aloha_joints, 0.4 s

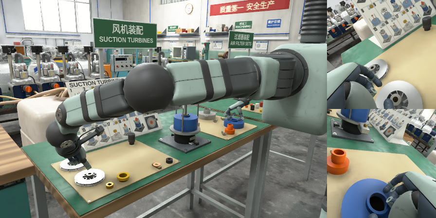R joints 99 65 46 77 23 -45 -92, 467 -353 26, -27 33 -91, 76 65 0, 28, tips 13 12 90, 13 67 91, 5 37 62, -8 34 55. L joints 91 78 66 70 29 -34 -80, 491 475 50, -5 -42 -91, -99 11 0, 16, tips 14 -19 91, 14 -59 92, 5 -37 62, -8 -34 55. Torso joints 745. Base. Camera -164 769 416, 70 -67 -26, -69 -73 1
[1.585, 1.357, 1.145, 1.224, 0.512, -0.586, -1.390, 0.20, 0.014, -0.019, 0.091, 0.014, -0.059, 0.092, 0.005, -0.037, 0.062, -0.008, -0.034, 0.055, 1.736, 1.140, 0.808, 1.344, 0.406, -0.784, -1.603, 0.34, 0.013, 0.012, 0.090, 0.013, 0.067, 0.091, 0.005, 0.037, 0.062, -0.008, 0.034, 0.055, 0.745, 0.000, 0.000, 0.000]

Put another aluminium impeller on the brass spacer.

[1.494, 1.353, 1.144, 1.259, 0.381, -0.529, -1.309, 0.21, 0.014, -0.019, 0.091, 0.014, -0.060, 0.092, 0.005, -0.037, 0.062, -0.008, -0.034, 0.055, 1.736, 1.140, 0.808, 1.343, 0.406, -0.783, -1.603, 0.35, 0.013, 0.011, 0.090, 0.013, 0.067, 0.091, 0.005, 0.037, 0.062, -0.008, 0.034, 0.055, 0.745, 0.000, 0.000, 0.000]
